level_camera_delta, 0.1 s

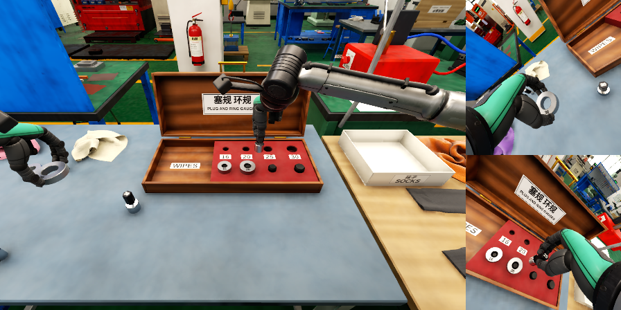R 69 309 435, 0 100 0, 1 0 100, 9, tips 15 35 124, 23 58 125, 5 61 126, -10 43 56, -22 42 51. L -388 306 307, -1 100 -1, 4 -1 -100, 50, tips 15 -13 124, 24 -78 125, 6 -78 125, -10 -43 56, -22 -42 50. Base. Head 0 33. Camera 450, 0 66 75, 100 0 0

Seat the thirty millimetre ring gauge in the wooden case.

R513508523500500500491t500519492i499493498m500488495r500500500l500500500 L537500511501506500486t501477496i499511498m500512497r500500500l500500500 B500500500 E500500
